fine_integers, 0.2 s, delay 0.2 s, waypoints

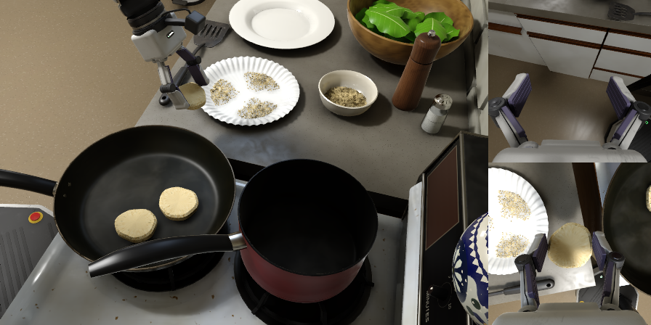R 600 -343 125, 28 -39 -88, -82 -57 -1, 60. L 593 297 220, 69 -38 -62, -54 -84 -8, 96. Camera 382 -922 647, 32 56 -76, 88 -48 2
60015,-34296,12540,25228,-13210,6456,5978,59331,29735,22047,25540,-8067,12720,9600

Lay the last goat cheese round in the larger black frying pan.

51324,-39772,12540,24868,-14031,5909,5830,59304,29690,22071,25560,-8070,12733,9600
